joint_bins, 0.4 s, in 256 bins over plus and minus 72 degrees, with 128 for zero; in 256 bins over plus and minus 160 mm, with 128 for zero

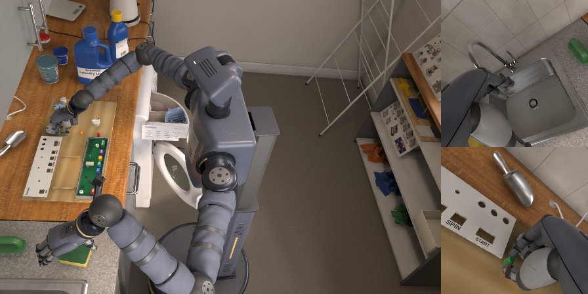R joints 67 58 -89 91 43 -48 61, 603 -346 32, 0 0 -100, 99 -16 0, 2, tips 15 35 124, 16 59 125, 7 44 72, -9 40 64, -22 40 58. L joints 81 72 -42 108 79 -98 29, 489 388 402, 0 0 -100, -100 0 0, 96, tips 15 12 123, 21 -106 124, 4 -106 125, -13 -107 122, -28 -104 102. Torso joints 825. Base. Camera 323 920 1431, -21 -62 -76, -98 17 13

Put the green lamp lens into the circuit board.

131 130 129 132 131 124 125 1 128 128 128 128 128 128 128 128 128 128 128 128 128 128 128 128 128 128 128 128 128 128 255 128 128 128 128 128 128 128 128 128 128 128 128 128 128 128 128 128 128 128
